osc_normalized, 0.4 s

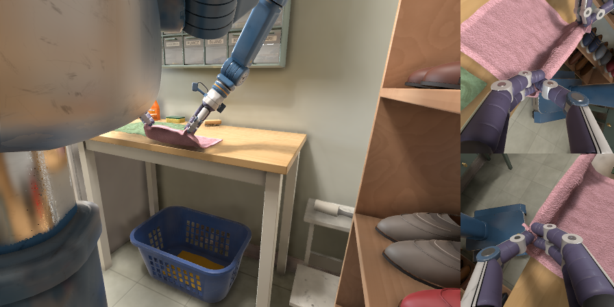R 432 -212 875, 1 62 -78, 99 -9 -6, 0, tips 0 -13 144, 12 -1 146, -12 1 145. L 556 -66 876, -34 -56 -75, -93 8 36, 0, tips 0 4 145, 12 2 144, -12 -8 147. Camera -317 -176 1019, 93 -22 -29, -22 -98 2

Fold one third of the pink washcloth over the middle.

[0.089, -0.076, -0.009, 0.132, 0.401, -0.499, 1.00, 0.000, 0.000, 0.000, 0.000, 0.000, 0.000, 0.000, 0.000, 0.000, 0.079, -0.055, -0.010, 0.211, 0.399, 0.523, 1.00, 0.000, 0.000, 0.000, 0.000, 0.000, 0.000, 0.000, 0.000, 0.000]
